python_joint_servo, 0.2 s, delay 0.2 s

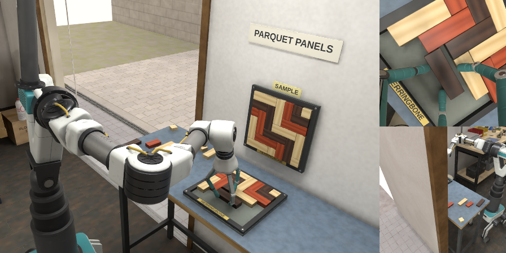R joints 116 84 -118 121 81 -71 89, 527 -445 32, 21 4 -98, 62 -77 11, 57, tips 0 -34 200, 32 19 200, -30 16 199. Torso joints 266. Base. Camera -162 -1114 797, 53 71 -46, 81 -58 5
arm.servo_j([2.031, 1.468, -2.058, 2.113, 1.419, -1.243, 1.545])
arm.gripper.move(0.057)
arm.move_thumb(0.000, -0.034, 0.200)
arm.move_index(0.032, 0.019, 0.200)
arm.move_middle(-0.030, 0.016, 0.199)
torso.move(0.266)
base.move(0.000, 0.000, 0.000)

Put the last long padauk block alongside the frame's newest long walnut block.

arm.servo_j([2.047, 1.421, -2.046, 2.072, 1.465, -1.275, 1.541])
arm.gripper.move(0.056)
arm.move_thumb(0.000, -0.035, 0.199)
arm.move_index(0.031, 0.018, 0.200)
base.move(0.000, 0.000, -0.001)
